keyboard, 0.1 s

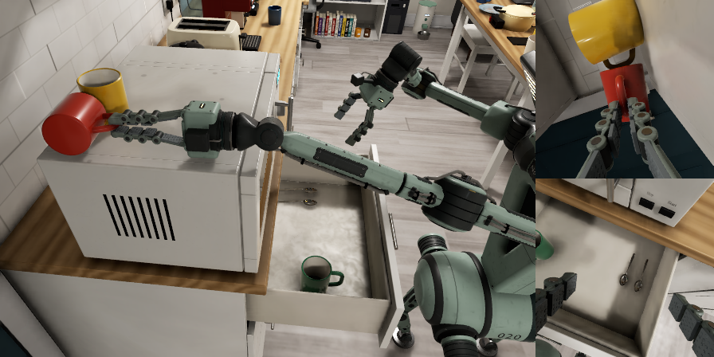R 213 616 894, -52 85 -6, -10 0 99, 116. L -237 367 541, -100 -1 7, -2 99 -14, 10. Camera 1631, 1 67 75, 100 -1 0

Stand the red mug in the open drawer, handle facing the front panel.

L> w3 x9
